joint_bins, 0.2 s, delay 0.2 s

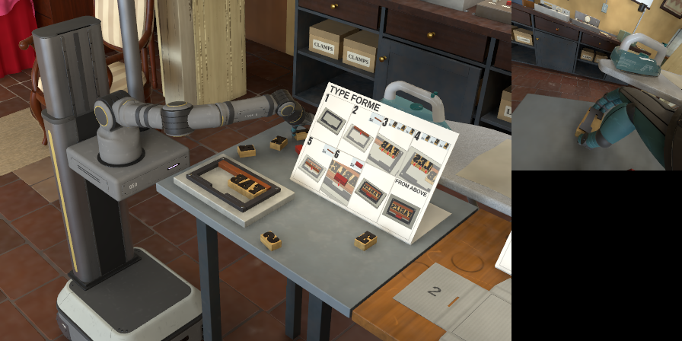R joints -2 78 83 70 -57 48 10, 415 463 23, -38 20 -91, 46 89 0, 45, tips 13 9 105, 18 66 105, 3 67 105. Torso joints 479. Base. Camera 1615 -942 1044, -60 59 -53, 70 71 0

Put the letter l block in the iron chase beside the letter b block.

140 98 120 150 124 126 170 96 128 128 128 128 128 128 128 128 128 128 128 128 128
